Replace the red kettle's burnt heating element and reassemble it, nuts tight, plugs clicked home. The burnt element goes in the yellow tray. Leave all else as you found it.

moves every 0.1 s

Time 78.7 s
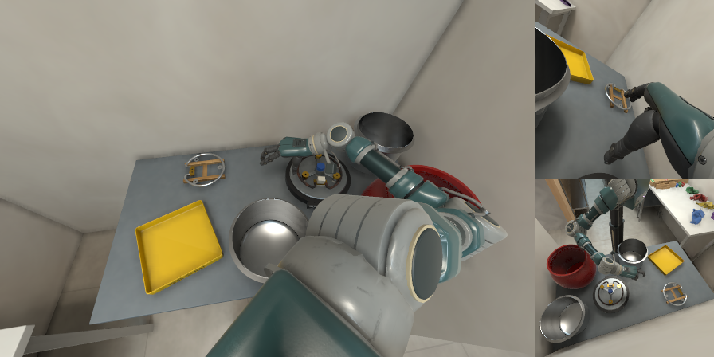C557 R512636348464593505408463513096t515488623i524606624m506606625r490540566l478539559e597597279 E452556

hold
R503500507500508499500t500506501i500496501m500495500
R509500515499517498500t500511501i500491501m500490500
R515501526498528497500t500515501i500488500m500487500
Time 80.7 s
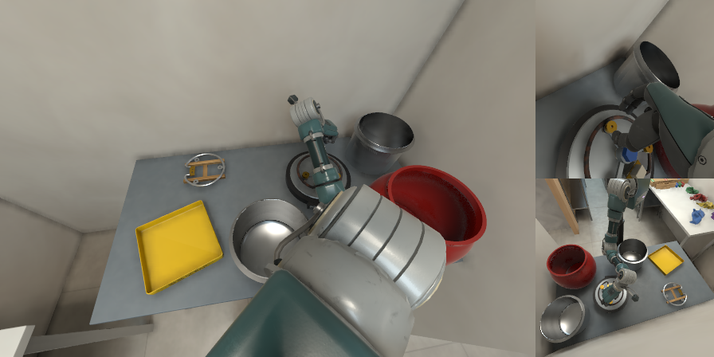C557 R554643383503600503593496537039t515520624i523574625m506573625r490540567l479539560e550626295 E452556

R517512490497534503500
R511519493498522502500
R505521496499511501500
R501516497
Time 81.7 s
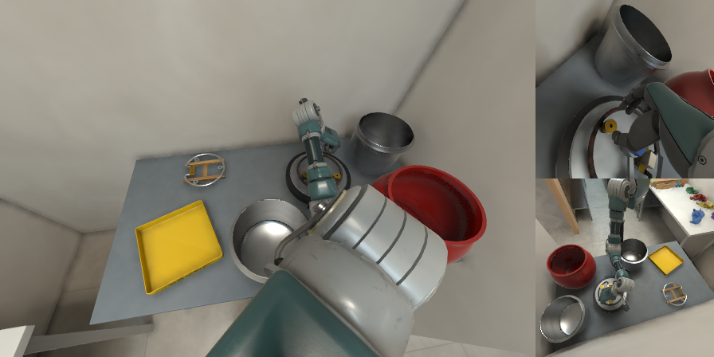C557 R558652380500600500599500510039t515520624i523574625m506573625r490540567l479539560e543627298 E452556

Re516494503
Re526491504
Re529489505
Re525488505
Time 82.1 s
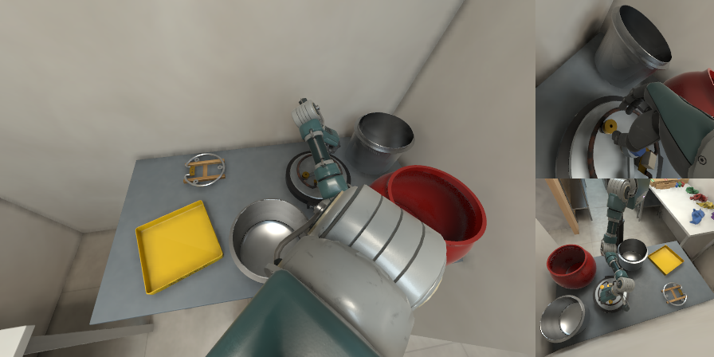C557 R558652380501600500599499510039t515520624i523574625m506573625r490540567l479539560e552624299 E452556

hold
hold
hold
R498506500500498500500t500503500i500497500m500497500
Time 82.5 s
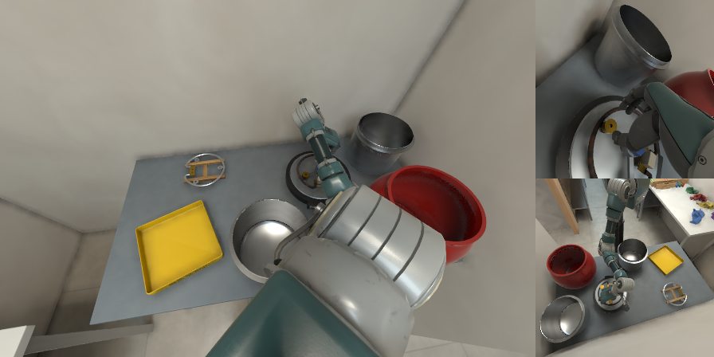C557 R558652380500600500599500511039t515520624i523574625m506573625r490540567l479539560e555622299 E452556

R495513501500495500500t500508499m500496499r500500499l500500499
R493517501500494500500t500502500i500499500m500498500l501500500
R494515500500494500500t500507499i500497499m500497499l500500499
R496510499t500498500i500499500m500501500l500500501
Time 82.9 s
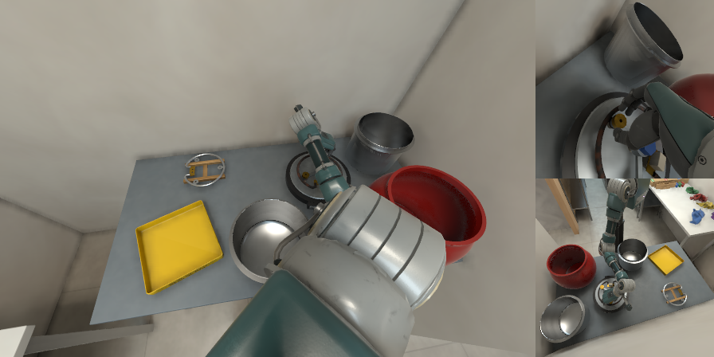C557 R555658381501600499598500518028t515526624i523570625m506569625r490540566l479539559e554624298 E452556

hold
Rt500496501i500501501
Rt500501500i500498500m500498500
Rt500504500i500495500m500496500
Rt500505500i500495500l500500499
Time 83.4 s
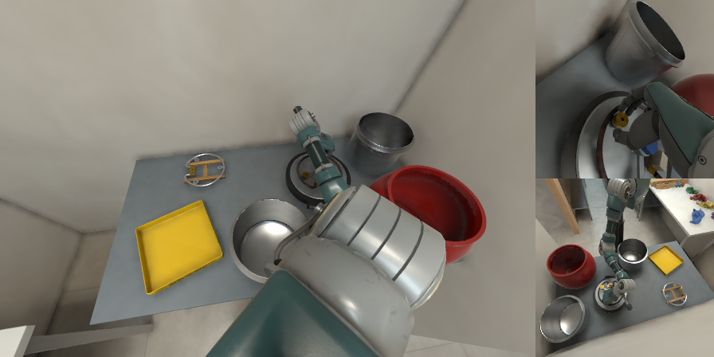C557 R555659381501600500598500519031t515524624i523569625m506570625r490540566l479539560e554624298 E452556

R500499499i500495500m500496500
Rt500503501i500500499m500496501
Rt500503500i500501499m500496500
Rt500505499i500496499m500499499
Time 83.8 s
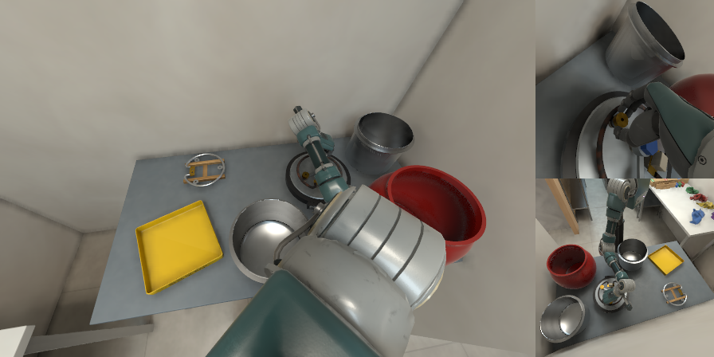C557 R555659381500600500598500519023t515528625i524567625m506565626r490540566l478539559e554624298 E452556

Rt501515495i499490498m500494497r500501498l501500498
Rt502523491i498486497m500489495r500500497
Rt502521492m500490496r500500497l501501497
Rt502518494i498488497m500492497r500500497
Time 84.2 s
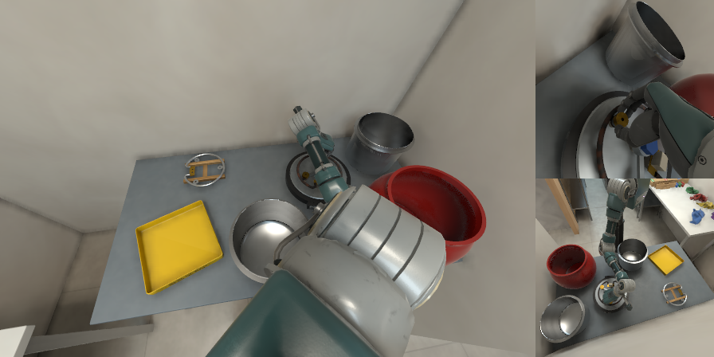C557 R555659381501600500598500519019t515531624i524565625m506564625r490540563l479539557e554624298 E452556

Rr500500497l501500498
Rr500500497l500500498
R500499499r500500497l500500498
hold
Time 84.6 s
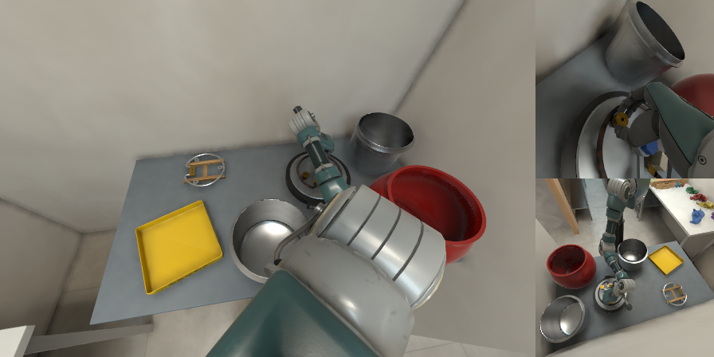C557 R555659381501600500598499519019t515531624i523565625m506564625r490540559l479540554e554624298 E452556

Rr500501497l500501498
hold
hold
R501498499t503518494r499501499l500501499
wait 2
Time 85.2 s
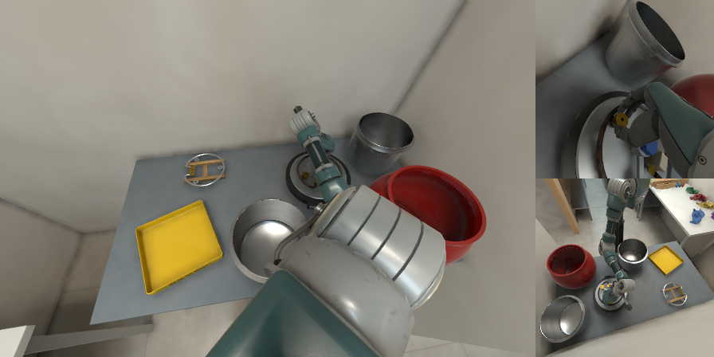C557 R555659381501600500598500519019t515530624i523565625m506564625r490543556l478542551e554624298 E452556

Rr500502499l500500499
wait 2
R500499499500498500500
R500499499500493500500
R500499499500486500500e516498493
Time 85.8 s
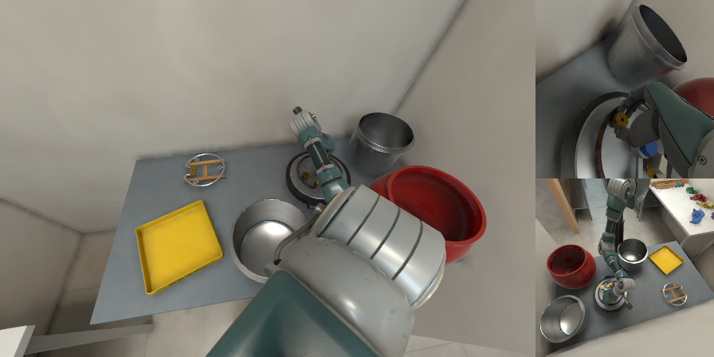C557 R555659381501600500597499525019t515530624i523565625m506564625r490543556l478542551e555624297 E452556

R500499499500472501500t503520493i499488496
R500499499500454501500t502519493i499489496
R500499499500441501500t503522492i498487496m499492497e555482468
R500499499500437500500t503519494i498489497m499493498
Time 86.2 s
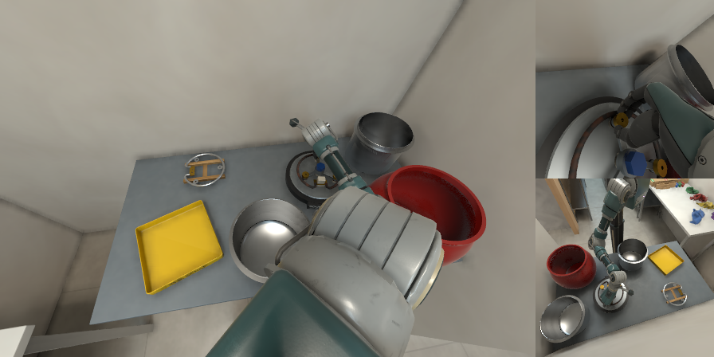C557 R555659381500600499561500579019t515530624i524564625m506563624r490543556l478542551e571620288 E452556

R500499499500438500500t503522492i498488496m500492497
R499499499500439501500t503525490i498486495m500492496e550457489
R499499500500443501500t503528489i498484495m500490496
R499499500500450501500m500490495
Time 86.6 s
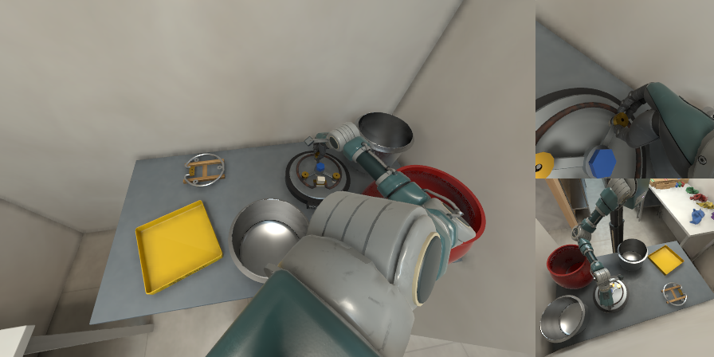C557 R555659381501600499491501600019t516530624i524564625m506563624r490543556l478542551e591604282 E452556

R499499500500456501500
R498499500500459501500
R498499500500460501500
R498498499500459501500t503527489m500491496
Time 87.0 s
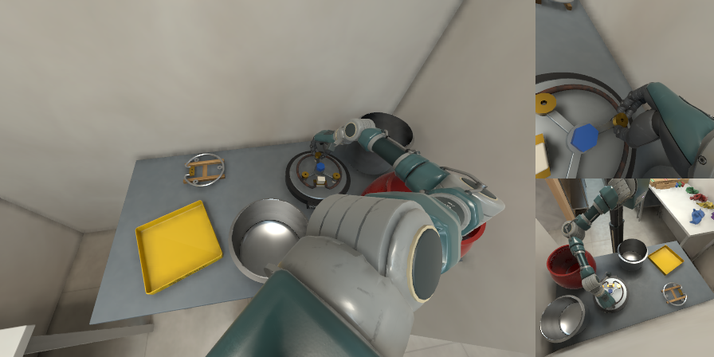C557 R555659381501600499432501573019t516530624i524564625m506563624r490543556l478542551e597591289 E452556

R498498499500457501500t502526490i497486495m500492497
R498498499500451500500t502521493i498488496m500494498
R497499499500446500500t502520493i498489496m500495498
R498498499500447500500t502522492i498487495m500493497
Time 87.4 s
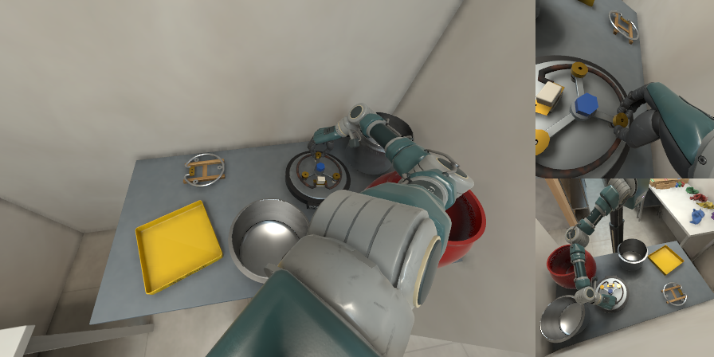C557 R555659381501600500401501513019t516529624i524564625m506563624r490543556l478542551e590591302 E452556

R499498499500451500500t502525491
R499498499500454500500t502528489i497485495m499491496
R500497498500455500500
R500497498500456499500
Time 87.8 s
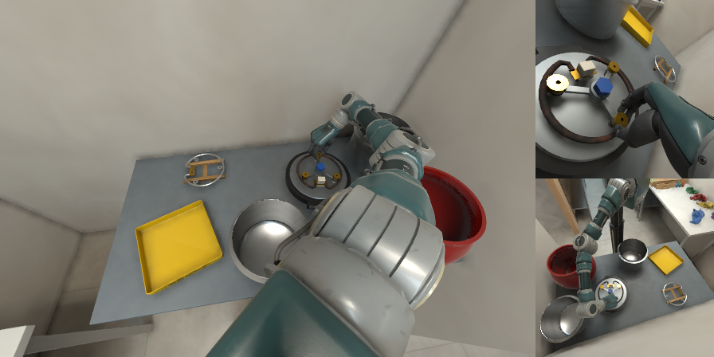C557 R555659381500600501413500451018t516531624i523565625m505563624r490543556l478542551e577588318 E452556

R500498498499454499500i498483494
R499498497499450499500
R499497497499450499500t502526490
R500497497500466499500
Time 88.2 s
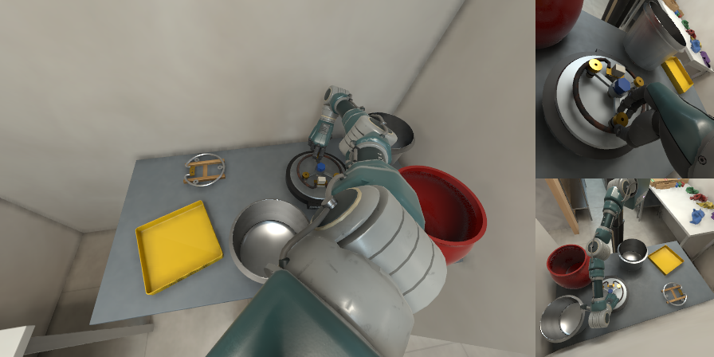C557 R555659381499600500462499408018t516531624i525565625m505563624r490543556l478542551e561587328 E452556

hold
hold
hold
R500498497t501513496i498491497m500495498
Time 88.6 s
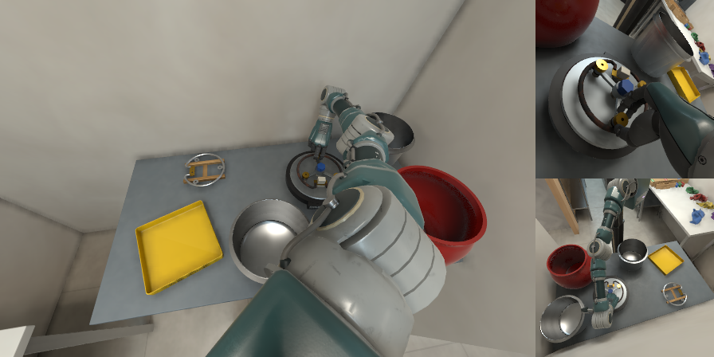C557 R555659381499600500467500406018t516531624i525565625m505564624r490543556l478542551e559587329 E452556

R500499498500503499500t501500500i500499500m500499500
R500499498500510499500t500499500i500501500m500501500
R500499498500519499500t500498500i500501500m500501500
R500499497501533499500t500498500i500501500m500502500
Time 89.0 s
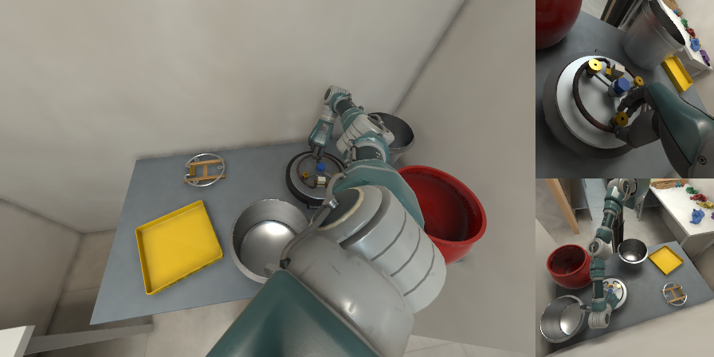C557 R555659382500600499450499414023t516529624i525568626m505566625r490543556l478542551e560587329 E452556

R500499497501543499500t500497500i500502500e536502480
R500498497501545500500t500492500i499507499m500507499r500498504l500499503
R499499498500543500500m501508500r500499503
R498499497500541501500t499495500i499504500m501506500r500498507l501498506
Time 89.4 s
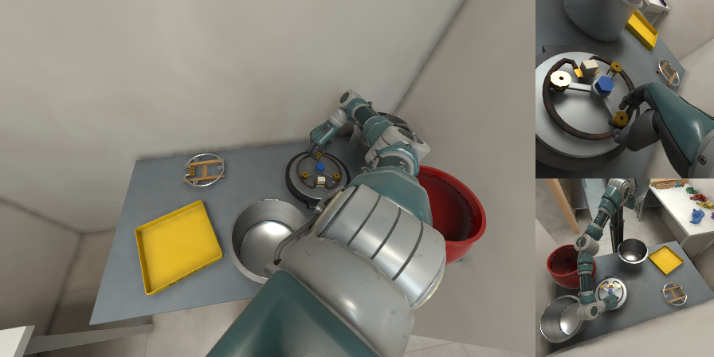C557 R555659382501600499409501459037t516522624i524574625m506574625r490542559l478541553e575587320 E452556

R498500497500541500500i500500501m501501500r500499504l501499504e535497470
R499500497501541500500r500500504l500500503
R499500497501545500500i500499500m500499500r500500502l500500502
R499500497501545501500r500500502l501499502
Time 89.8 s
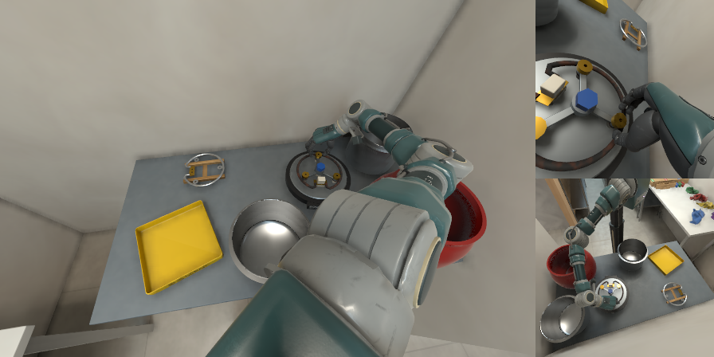C557 R555659382501600499402501518038t515521624i524573626m506574625r490541564l478540558e589586306 E452556

R500499497501531501500l501499502
Rr500500502
R499499500500502500500r500499501
R499500500r500499501
